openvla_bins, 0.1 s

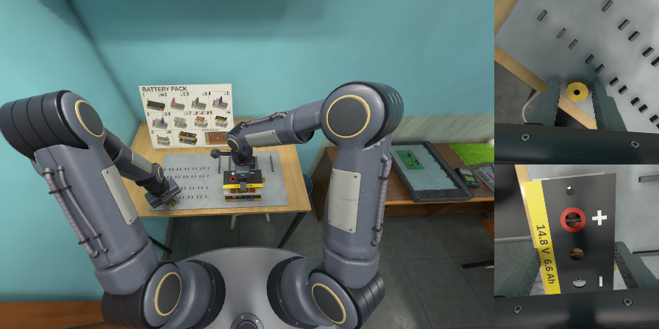R -17 51 717, 0 58 81, -4 -81 58, 79. L -310 162 769, 0 58 81, 77 -52 38, 34. Base. Camera 742, 0 -59 -81

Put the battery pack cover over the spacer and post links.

128 128 129 128 128 128 161 128 128 128 128 128 128 80 128 128 128
